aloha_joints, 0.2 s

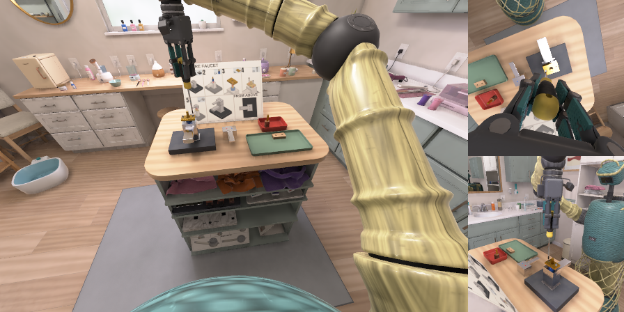R joints 118 7 90 65 114 105 -88, 773 116 309, 0 1 -100, 51 86 1, 31. Torso joints 503. Base. Camera 132 -34 462, 76 -2 -65, -4 -100 -2
[2.067, 0.114, 1.572, 1.137, 1.996, 1.838, -1.534, 0.27, 0.503, 0.000, 0.000, 0.000]

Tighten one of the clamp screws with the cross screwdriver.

[2.039, 0.113, 1.620, 1.134, 1.959, 1.868, -1.974, 0.19, 0.503, 0.000, 0.000, 0.000]
